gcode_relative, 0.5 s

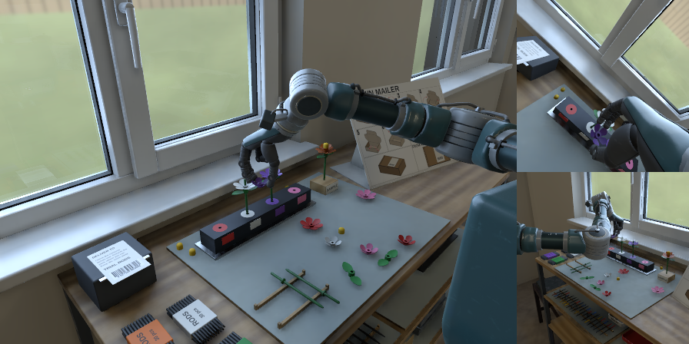R 609 54 973, 0 0 -100, 90 43 0, 35, tips 15 21 125, 24 71 126, 6 71 126, -10 40 64, -21 39 57. Base. Camera -43 375 1329, 82 -40 -42, -45 -89 -3

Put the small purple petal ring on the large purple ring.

G91 G1 X71.7 Y-58.4 Z8.1 A0.0 B-0.3 C7.9 S20.1
